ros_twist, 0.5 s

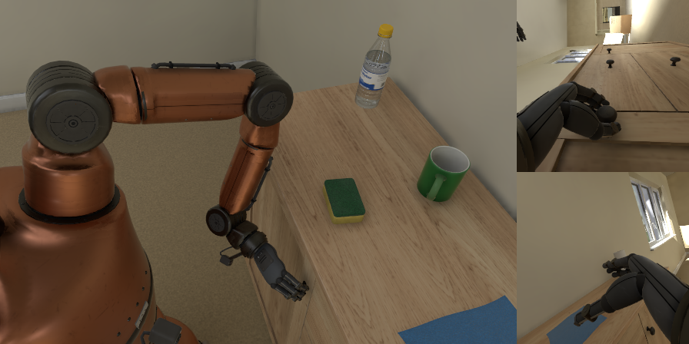R 518 0 1095, 51 84 -19, 84 -44 33, 81, tips 13 -10 103, 18 89 104, 3 90 105, -11 90 102. L 395 288 706, 74 22 -63, -57 70 -42, 30, tips 13 -17 105, 17 -60 106, 3 -58 106, -10 -60 102. Camera 502 -141 1548, -30 61 -74, 88 47 3

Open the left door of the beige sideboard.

right_twist: {linear: {x: 0.000, y: 0.000, z: 0.000}, angular: {x: 0.00, y: 0.00, z: 0.00}}
right_gripper: {position: 0.081}
right_thumb: {thumb_x: 0.000, thumb_y: 0.000, thumb_z: 0.000}
right_index: {index_x: 0.000, index_y: 0.000, index_z: 0.000}
right_middle: {middle_x: 0.000, middle_y: 0.000, middle_z: 0.000}
right_ring: {ring_x: 0.000, ring_y: 0.000, ring_z: 0.000}
left_twist: {linear: {x: 0.000, y: 0.000, z: 0.000}, angular: {x: 0.00, y: 0.00, z: 0.00}}
left_gripper: {position: 0.011}
left_thumb: {thumb_x: 0.004, thumb_y: -0.049, thumb_z: -0.016}
left_index: {index_x: 0.000, index_y: 0.031, index_z: -0.009}
left_middle: {middle_x: -0.001, middle_y: 0.012, middle_z: -0.005}
left_ring: {ring_x: 0.001, ring_y: 0.011, ring_z: 0.001}
